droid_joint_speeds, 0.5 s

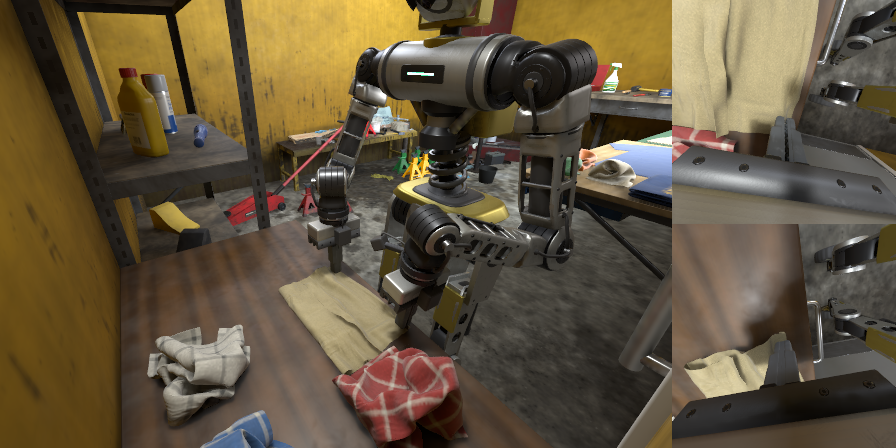R joints 18 9 -52 107 23 -107 -34, 312 -16 834, 1 5 -100, -100 -2 -1, 0. L joints -9 10 -3 123 20 -110 104, 296 198 835, 2 -17 -99, -100 -3 -1, 2. Torso joints 484. Base. Camera 628 517 1269, -46 -76 -46, -85 52 -2

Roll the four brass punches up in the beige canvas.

[0.00, 0.00, 0.00, 0.00, 0.00, 0.00, 0.00, 0.98, 0.01, 0.00, 0.00, -0.01, 0.00, 0.00, 0.00, 0.99, 0.000, 0.000, 0.000, 0.000]
